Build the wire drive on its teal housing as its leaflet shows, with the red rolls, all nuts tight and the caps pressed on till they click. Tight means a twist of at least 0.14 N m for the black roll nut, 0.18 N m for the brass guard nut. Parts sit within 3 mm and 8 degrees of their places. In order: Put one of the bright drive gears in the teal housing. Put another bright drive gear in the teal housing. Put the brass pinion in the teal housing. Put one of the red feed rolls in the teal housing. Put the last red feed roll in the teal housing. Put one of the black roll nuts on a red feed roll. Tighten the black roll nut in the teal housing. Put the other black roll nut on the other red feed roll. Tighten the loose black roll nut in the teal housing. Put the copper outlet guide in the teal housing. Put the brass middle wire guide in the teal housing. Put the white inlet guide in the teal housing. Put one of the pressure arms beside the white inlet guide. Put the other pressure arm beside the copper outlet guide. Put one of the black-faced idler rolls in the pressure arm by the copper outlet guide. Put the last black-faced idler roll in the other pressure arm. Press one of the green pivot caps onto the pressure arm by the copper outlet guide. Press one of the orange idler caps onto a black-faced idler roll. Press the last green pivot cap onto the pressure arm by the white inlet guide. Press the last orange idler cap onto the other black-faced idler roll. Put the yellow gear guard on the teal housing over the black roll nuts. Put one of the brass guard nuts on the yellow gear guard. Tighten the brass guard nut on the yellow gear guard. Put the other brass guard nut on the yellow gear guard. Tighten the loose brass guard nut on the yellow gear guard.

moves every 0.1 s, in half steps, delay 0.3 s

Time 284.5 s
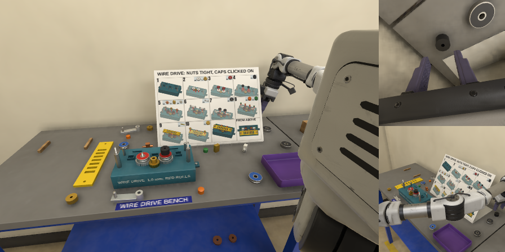C528 R584594449475597506477500403040e596540356

R500532500
R500518500
hold
R500502500
hold
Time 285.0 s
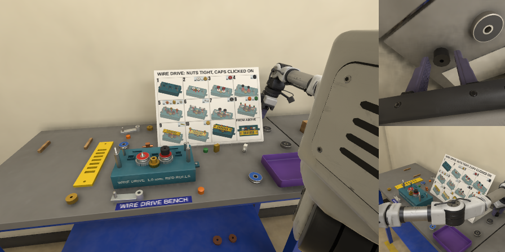C528 R584603449475597506477500403040e597543355

R500500500500502500460
hold
hold
hold
hold
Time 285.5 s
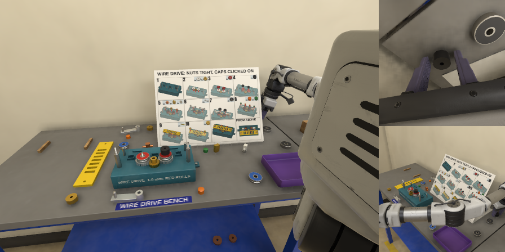C528 R584604449475597506476500403036e597544355

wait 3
R500476500
R500450500
R500430500
R499432498
R497456499
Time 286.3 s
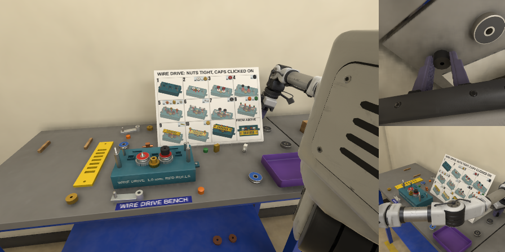C528 R584601449475597506476500403026e597541355

hold
hold
R501500502
hold
hold
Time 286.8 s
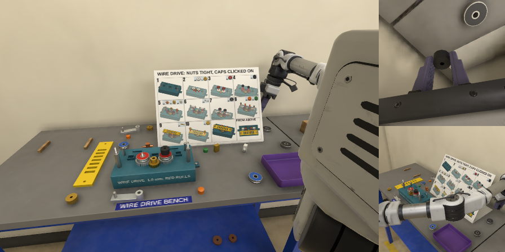C528 R584590449475597506476500403026e596537355

R507480496
R517464489
R543464471
R565480449
R568492425
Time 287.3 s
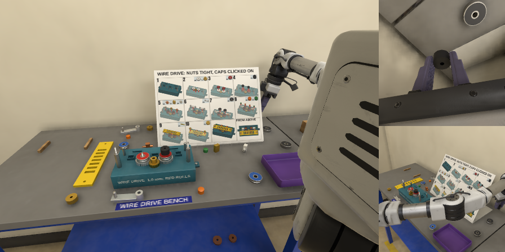C528 R585586448475597506476500403026e597535354

R550498406498498501500
R520502394498494501500e584500402
R490504393498488501500e570502407
R452506407498478501500e547502430
R424506426498468501500
